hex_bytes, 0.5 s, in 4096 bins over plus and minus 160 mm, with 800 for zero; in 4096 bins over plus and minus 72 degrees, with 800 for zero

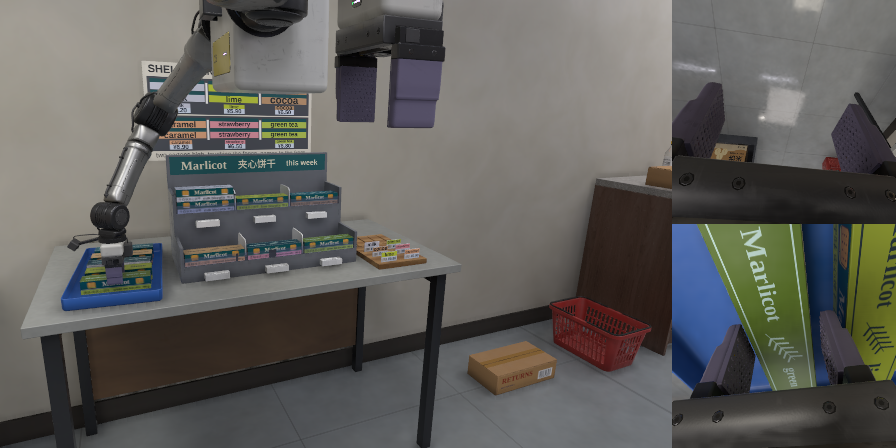R -607 486 1215, 0 100 -1, -34 1 94, 58. L 40 5 421, 0 100 0, -38 0 92, 94. Base. Camera 529, 1 25 97, 100 -3 0

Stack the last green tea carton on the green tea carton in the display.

8018008028017FF7F8963800800800800800800000800800800
